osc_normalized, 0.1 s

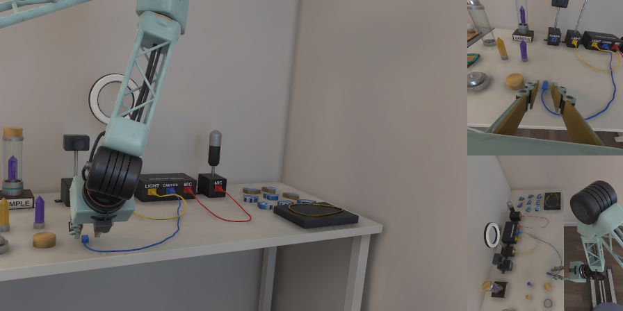R 388 554 46, 6 80 -59, 100 -7 0, 37. Base. Camera 122 -573 447, 50 85 -17, 87 -49 8

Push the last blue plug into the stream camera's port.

[0.002, 0.040, -0.035, 0.000, 0.000, 0.000, 0.58, 0.000, 0.000, 0.000]
